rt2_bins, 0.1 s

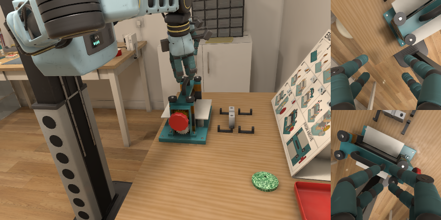R 400 -62 999, -1 18 -98, 42 -89 -17, 13, tips 19 -17 129, 19 12 128, -19 12 128, -19 -12 128. L 364 155 1006, 0 -1 -100, -55 -84 1, 61, tips 19 38 131, 19 -38 131, -19 -39 131, -19 39 131. Base. Camera 546 -757 1257, -26 85 -46, 96 24 -10

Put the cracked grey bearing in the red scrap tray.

0 144 135 125 141 116 158 192 128 128 128 128 128 128 128 128 128 128 128 128 129 141 133 128 128 150 116 128 128 128 128 128 128 128 128 128 128 128 128 128 128 128
